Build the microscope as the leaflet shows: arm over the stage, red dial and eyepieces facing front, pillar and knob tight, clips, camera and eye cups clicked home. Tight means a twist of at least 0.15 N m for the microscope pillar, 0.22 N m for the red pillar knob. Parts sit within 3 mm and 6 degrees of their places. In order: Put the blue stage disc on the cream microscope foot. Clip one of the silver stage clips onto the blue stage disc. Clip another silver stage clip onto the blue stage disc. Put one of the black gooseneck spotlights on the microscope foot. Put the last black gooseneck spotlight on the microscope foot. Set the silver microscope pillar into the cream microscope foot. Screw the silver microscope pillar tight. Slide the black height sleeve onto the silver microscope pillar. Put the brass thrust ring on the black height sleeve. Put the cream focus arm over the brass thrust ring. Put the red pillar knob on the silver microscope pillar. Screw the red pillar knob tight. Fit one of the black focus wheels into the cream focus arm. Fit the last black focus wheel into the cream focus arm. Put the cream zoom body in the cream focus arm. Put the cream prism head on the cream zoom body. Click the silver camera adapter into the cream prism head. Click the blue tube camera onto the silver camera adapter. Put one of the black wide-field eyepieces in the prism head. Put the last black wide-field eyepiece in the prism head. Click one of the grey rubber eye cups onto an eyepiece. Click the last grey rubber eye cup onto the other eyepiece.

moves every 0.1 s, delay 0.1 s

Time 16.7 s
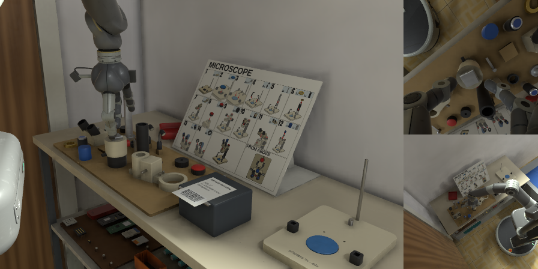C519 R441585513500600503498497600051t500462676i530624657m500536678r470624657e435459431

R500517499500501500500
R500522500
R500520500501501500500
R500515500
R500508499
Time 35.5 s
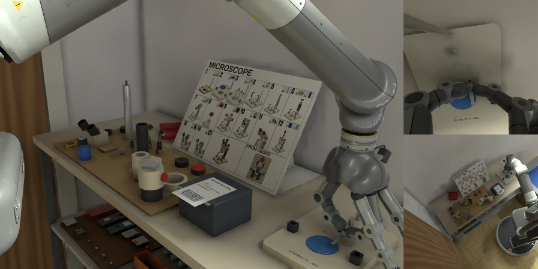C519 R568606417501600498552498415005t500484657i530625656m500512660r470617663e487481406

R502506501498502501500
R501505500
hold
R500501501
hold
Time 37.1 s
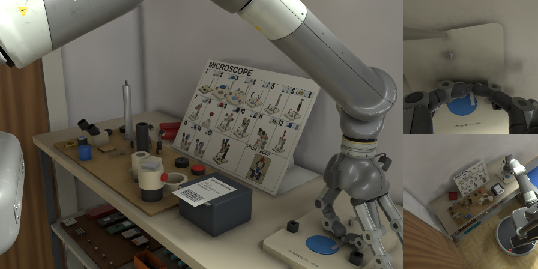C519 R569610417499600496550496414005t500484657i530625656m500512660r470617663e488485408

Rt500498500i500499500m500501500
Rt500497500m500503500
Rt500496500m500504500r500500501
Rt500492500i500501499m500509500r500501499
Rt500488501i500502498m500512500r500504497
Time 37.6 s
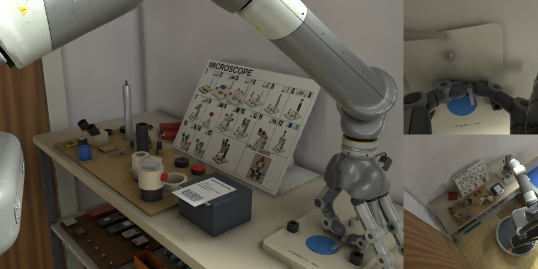C519 R569610417500600496550496414012t500480658i530620661m500515660r470618663e488485408

Rt500492500r500506495
Rt500496500r500509493
Ri500506494r500505495
Rr500503497
Rr500503497
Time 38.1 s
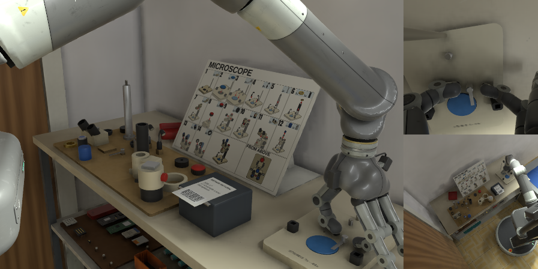C519 R569610417500600496550496414031t500472657i530619662m500526660r470621660e488485408

R499492500r500503497
R499478500i500506495
R495465505r500503497
R486458513500501500500i500504497r500503497
R475463522499502499500i500502498
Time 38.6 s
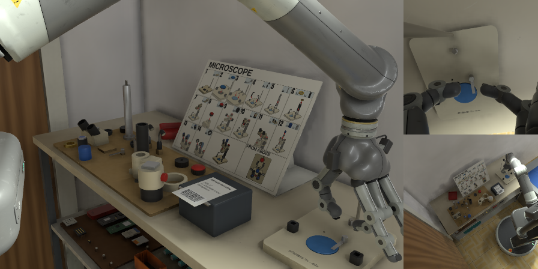C519 R567599419500600496550496413032t500471658i530623658m500526661r470619662e485480408

R465476531499503499500r500503497
R458488537500503499500r500503497
R457494539500503499500i500501499r500503497
R457496539499504499500r500503497
R457496539499504498500
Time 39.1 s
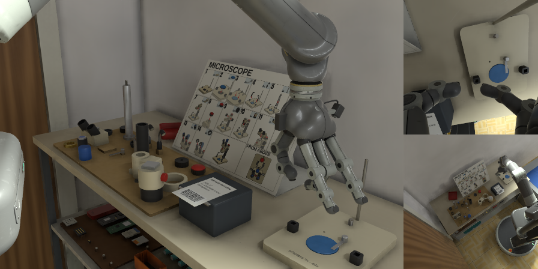C519 R547589437503600496545495411032t500471658i530624657m500526661r470616664e468465415

R456496539500503498500r500505496
R456495538500503499500r500506495
R457496538500503499500
R457496539500503498500r500505496
R457496539499504498500r500505496
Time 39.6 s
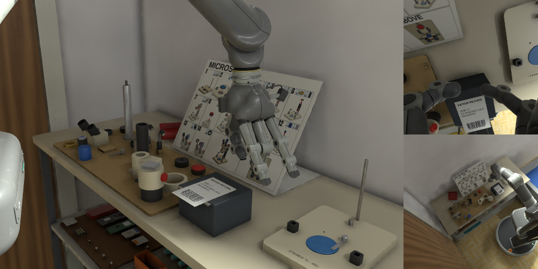C519 R523587459507600495538493408032t500471658i530625657m500526661r470619662e450460424

R457496538499504498500r500505496
R457496538500503498500r500503497
R457496538500503498500
R457496538500503499500
R457496539500503499500
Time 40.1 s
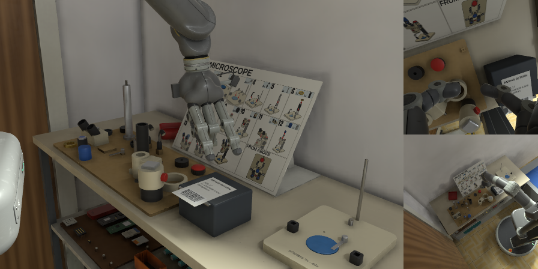C519 R499584480511599494531491405032t500471658i530625657m500526661r470624658e432459431

R457496539501503498500
R457496539501504498500
R457495539500504498500
R457496538500503498500
R457496538501503498500
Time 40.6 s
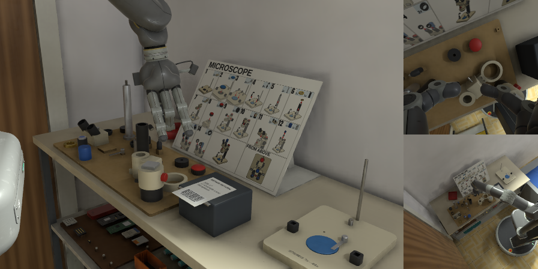C519 R475582502514599493524490403032t500471658i530625657m500526661r470624657e416462438

R458496538501503498500
R458496539500503498500
R457497539500503498500
R459505536501503498500
R464519531501503499500
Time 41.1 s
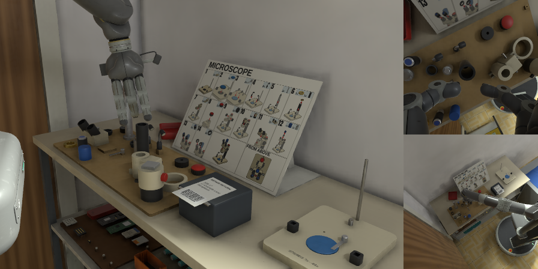C519 R451580524518598493517489402032t500471658i530625657m500526661r470624657e403472445

R475532522501502499500
R489540511
R497537503
R501530500
R502519499
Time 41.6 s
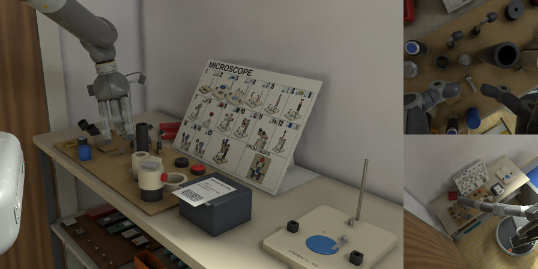C519 R442598532519598492514489402032t500471658i530625657m500526660r470624657e399487453

hold
R500501499
hold
hold
R500503500m500499499
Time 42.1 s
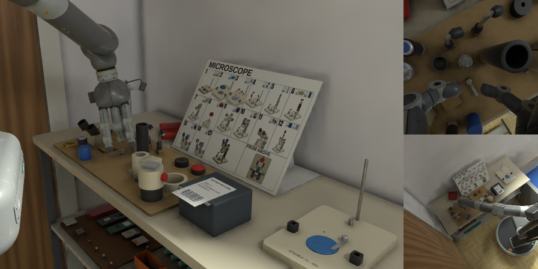C519 R442601532519598493515490402032t500471658i530625657m500526660r470624657e399489454

R500508499t500505498i500497503m500491496r500497502
R501515499500499500500t500503500i500500499m500496500r500501500
R501519499t500505499i500498501m500493498r500499501
R500518500t500511496i500496503m500485493r500496504
R500514500t500500501i500503497m500498500r500501500
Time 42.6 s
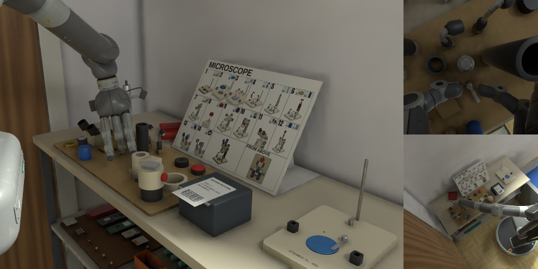C519 R442608531519598493515490402021t500475657i530620661m500519658r470624658e399492455

R500507500t500505498i500503497m500492497r500497503
R500502500t500496502i500510491m500510506r500503497
Ri500509492m500512507
Rt500497502m500514509
Ri500504496m500506504r500504496
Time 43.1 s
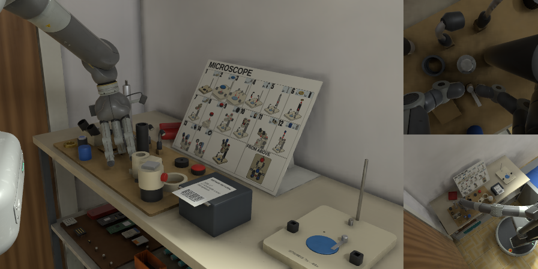C519 R442611531519598493515490402020t500477657i530623659m500521660r470622660e399494456

Rm500500499
R500498500m500497498r500505496
Ri500502498
Rr500503497
hold
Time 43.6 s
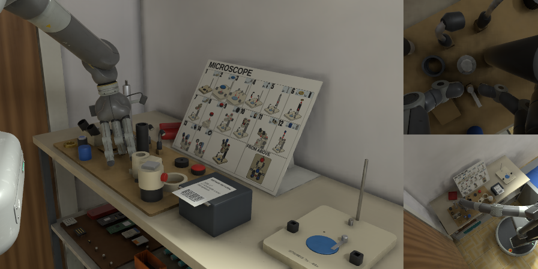C519 R442611531519598493515490402023t500476658i530621660m500522660r470625657e399494456

Ri500505496
hold
Rt500505500i500503497m500495500
hold
Rm500495500
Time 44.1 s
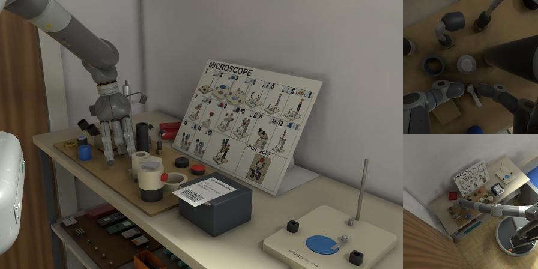C519 R442611531519598493515490402018t500478658i530625657m500520660r470625656e399494456

Rt500504500m500495500
Rt500503500m500495500
Rt500503500m500495500
Rt500504500m500499500
Rt500501498i500499501m500496497r500499501
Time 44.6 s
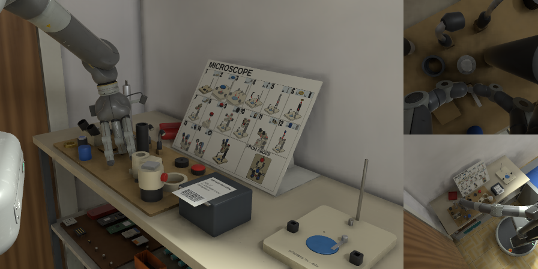C519 R442611531519598493515490402008t500483659i530625657m500514661r470625656e399494456

Rt500506496i500494505m500488493r500493506
Rt500510493i500493506m500481488
Rt500511493i500493506m500481488r500493506
R500499500t500512493i500492506m500481489r500492506
Ri500492506r500492506
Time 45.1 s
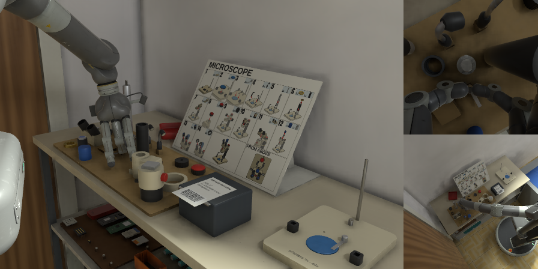C519 R442611531519598493515490402005t500484657i530618663m500512659r470618663e399494456

Ri500492506r500492506
Ri500492505r500492505
Ri500511491r500511492
Ri500511492r500511492
Ri500511491r500510492
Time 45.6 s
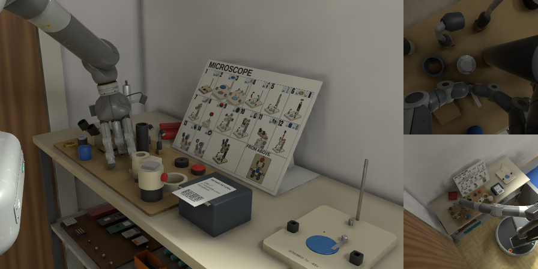C519 R442611531519598493515490402005t500484658i530614665m500512660r470615665e399494456

Ri500509493r500504496
Rr500504496
Rr500505496
Rr500505496
hold
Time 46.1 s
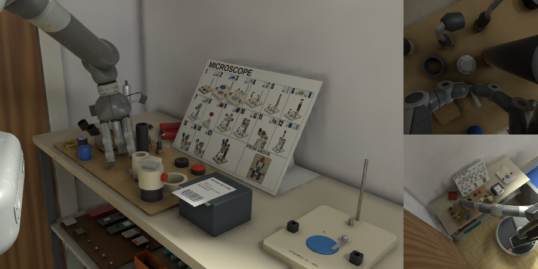C519 R442611531519598493515490402005t500484658i530626656m500512660r470619662e399494456

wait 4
R500500500
hold
hold
R500490500
R500477500
R500462500
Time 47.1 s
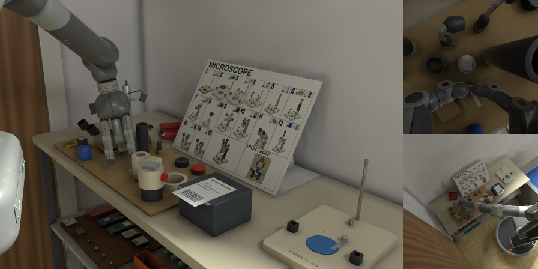C519 R442608532519598493516490402005t500484658i530626656m500512660r470622660e399493455

R500453499
R502446498
R506446495
R518456484
R530471473
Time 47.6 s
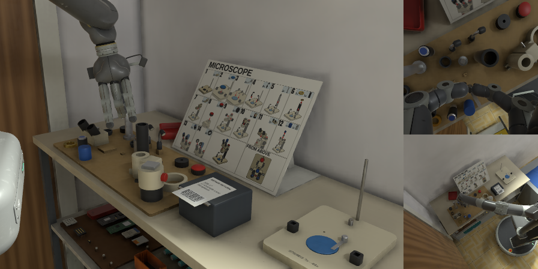C519 R444581530519598494516491402004t500484658i530626656m500512660r470622660e399479449

R539488466
R542501463
R543508462499500500500
R543508462
R543507462
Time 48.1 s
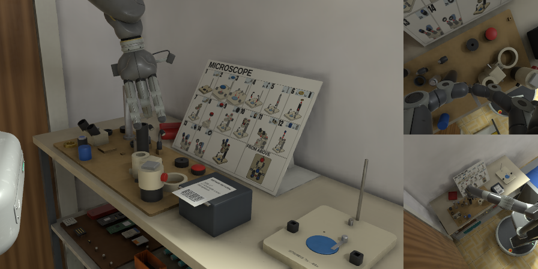C519 R466578510519598493516490402004t500484658i530626656m500512660r470622660e406466441

R542507462500499500500
R542508462
R543508462
R543507462
R543507462
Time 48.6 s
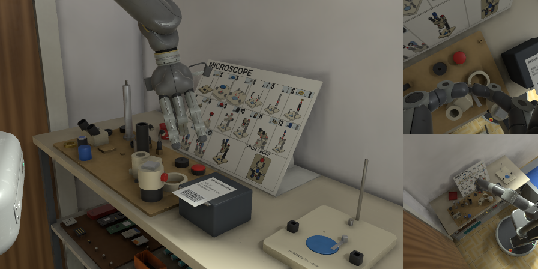C519 R490583489519598494517491402004t500484658i530626656m500512660r470622660e418460436

R543507462
R543508462
R543508462
R543507462
R542507462500499500500
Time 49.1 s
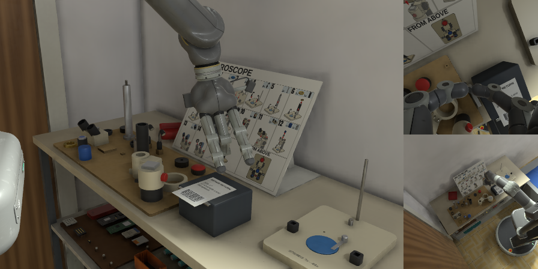C519 R514587468519598494517490402004t500484658i530626656m500512660r470622660e433459432

R542508462
R543508462
R543507462
R543507462
R543508462500500499500
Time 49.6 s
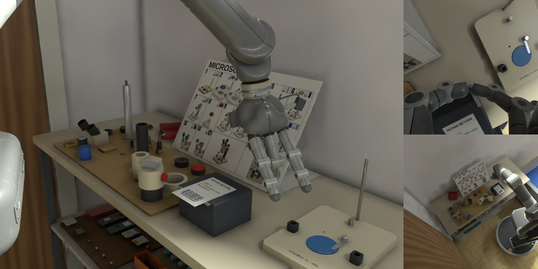C519 R538592447518598494518490402004t500484658i530626656m500512660r470622660e450462426

R542508463
R540510464
R534516469
R526522476
R515524487
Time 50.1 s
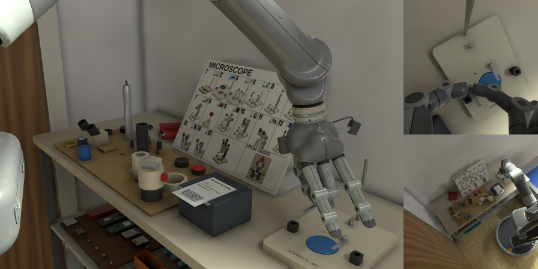C519 R559599428518598493518490402004t500484658i530626656m500512660r470622660e468469419

R506521495
R501512499
hold
hold
R500502499503499499500
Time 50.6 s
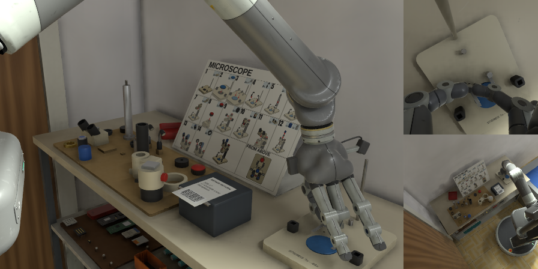C519 R562606425519598494518490402004t500484658i530626656m500512660r470622660e474475418

R500505499505498499500
R500505498
R500504499
R499503500501500500500
hold
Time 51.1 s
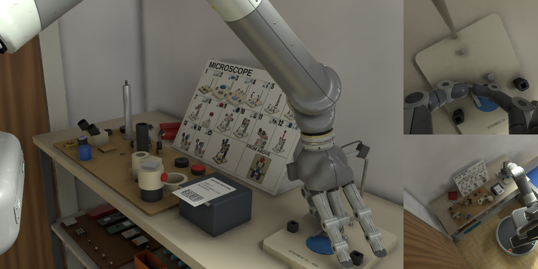C519 R562608425520598498520494402004t500484658i530626656m500512660r470622660e476474415

R500500499
hold
hold
hold
R500501500
R500502500
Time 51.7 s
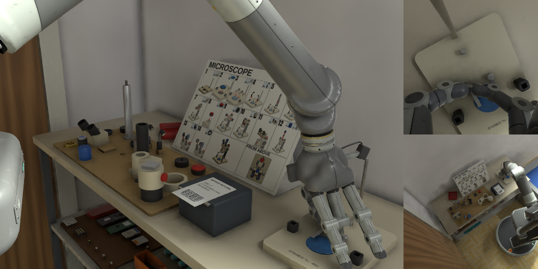C519 R562608425520598499520495402004t500484658i530626656m500512660r470622660e476473415

R500503500
R500503500
R500502500
R500501500
hold
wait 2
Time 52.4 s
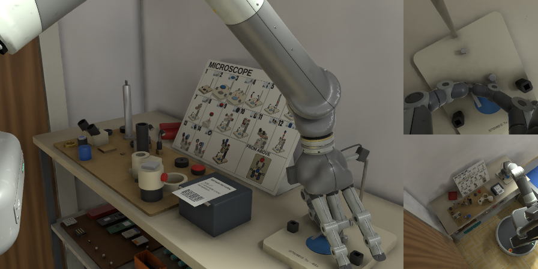C519 R562610425520598499520495402004t500484658i530626656m500512660r470622660e477474415

R500501500
R500502500
R500503500
R500503500
R500503499
hold
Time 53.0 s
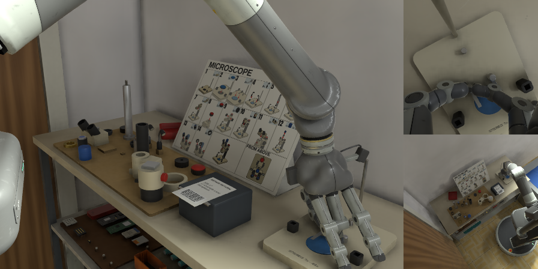C519 R562610425520598499520495402005t500484658i530626656m500512659r470622660e477474415

hold
Rt500506497m500490495r500502498
Rt500500501m500499500r500501500
Rt500498500m500501500
Rt500497500m500503500
Rt500496500m500504500r500501499
